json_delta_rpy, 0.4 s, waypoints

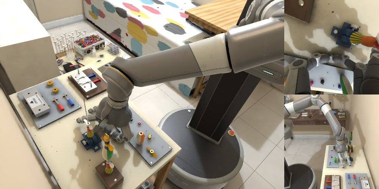R 589 -273 4, 8 -10 -99, 5 -99 10, 6, tips 0 -18 156, 30 121 160, 0 12 159, -30 120 161. Base. Camera 888 0 623, -62 -34 -71, -56 82 9

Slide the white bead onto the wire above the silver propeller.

{"arm": {"position": {"x": -0.1, "y": -0.2, "z": 14.1}, "rotation": {"roll": -0.1, "pitch": 0.0, "yaw": 0.0}, "grip": 0.00, "thumb": {"thumb_x": 0.0, "thumb_y": 3.9, "thumb_z": -0.2}, "index": {"index_x": 0.0, "index_y": -9.9, "index_z": 7.2}, "middle": {"middle_x": 0.0, "middle_y": -5.5, "middle_z": -1.4}, "ring": {"ring_x": 0.0, "ring_y": -9.1, "ring_z": 6.6}}}
